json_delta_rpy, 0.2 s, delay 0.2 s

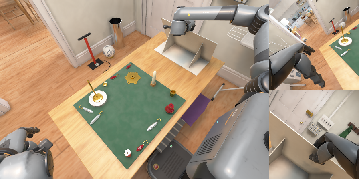R 556 -555 239, 2 -49 -87, 5 -87 49, 9, tips 17 32 123, 24 58 125, 6 58 124, -13 56 121. L 501 412 346, 1 0 -100, -100 -1 -1, 96, tips 17 13 122, 29 -106 123, 6 -107 125, -18 -107 121. Camera 240 243 762, 39 -37 -84, -72 -70 -3

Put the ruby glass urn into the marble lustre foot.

{"right": {"position": {"x": -0.1, "y": -0.1, "z": 0.0}, "grip": 0.36, "thumb": {"thumb_x": 0.0, "thumb_y": 1.4, "thumb_z": 0.1}, "middle": {"middle_x": 0.0, "middle_y": 2.4, "middle_z": 0.0}, "ring": {"ring_x": -0.7, "ring_y": 3.4, "ring_z": -0.2}}, "left": {"position": {"x": 0.1, "y": -0.1, "z": 0.0}}}
